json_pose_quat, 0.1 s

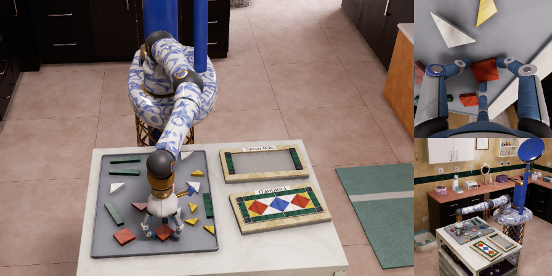R 697 -3 843, 0 0 -100, 100 -10 0, 53, tips 0 -34 146, 29 17 146, -31 18 147. Base. Camera 1767 33 2001, -79 6 -61, 7 100 1
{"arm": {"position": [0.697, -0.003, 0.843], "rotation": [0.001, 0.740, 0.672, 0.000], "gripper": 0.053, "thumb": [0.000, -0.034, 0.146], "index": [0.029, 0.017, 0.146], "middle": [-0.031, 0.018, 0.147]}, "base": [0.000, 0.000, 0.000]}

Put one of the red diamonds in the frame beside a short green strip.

{"arm": {"position": [0.693, 0.001, 0.856], "rotation": [0.001, 0.748, 0.664, 0.000], "gripper": 0.038, "thumb": [0.000, -0.030, 0.145], "index": [0.024, 0.015, 0.145], "middle": [-0.026, 0.015, 0.145]}}
